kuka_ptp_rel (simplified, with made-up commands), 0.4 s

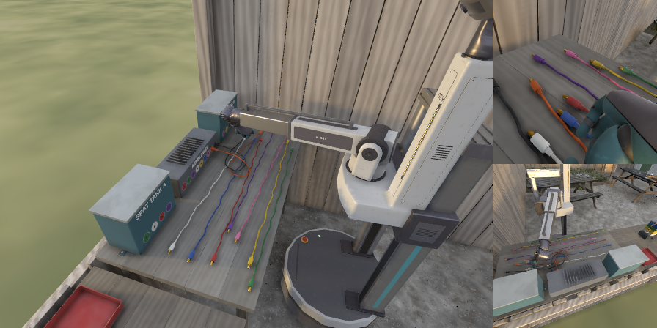R joints 22 83 259 -33 -97 157, 665 -384 58, 21 -37 -90, -97 -18 -15, 10, tips 17 27 104, 18 68 105, 6 36 87, -9 32 78, -18 32 70. Torso joints 662. Base. Camera 378 944 902, 15 -77 -62, -98 -21 2

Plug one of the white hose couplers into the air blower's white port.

PTP_REL {A1 0.64, A2 -0.91, A3 6.7, A4 0.16, A5 0.07, A6 1.57}
GRIP(9.7)
